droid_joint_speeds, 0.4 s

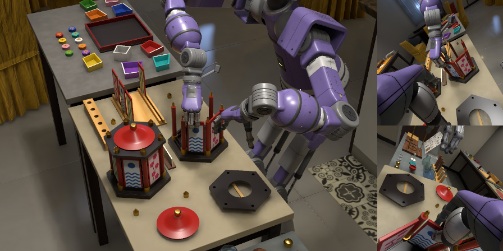R joints 126 12 -113 102 71 -36 43, 449 134 119, 0 0 -100, 49 87 0, 9, tips 16 32 125, 21 56 126, 4 56 125, -10 40 66. L joints 51 67 2 100 103 -99 -48, 415 364 223, 0 0 -100, -36 93 0, 96, tips 15 12 123, 21 -106 124, 4 -106 125, -13 -107 122. Torso joints 445. Base. Camera 1036 1502 1270, -30 -73 -61, -92 39 -2

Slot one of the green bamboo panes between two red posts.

[0.11, 0.03, 0.09, 0.03, 0.20, -0.07, -0.11, 0.76, -0.003, -0.010, 0.000, 0.007, 0.026, -0.001, 0.003, 0.026, 0.001, 0.000, 0.000, 0.000, 0.00, 0.00, 0.00, 0.00, 0.00, 0.00, 0.00, 0.00, 0.000, 0.000, 0.000, 0.000, 0.000, 0.000, 0.000, 0.000, 0.000, 0.000, 0.000, 0.000, 0.000, 0.000, 0.000, 0.000]
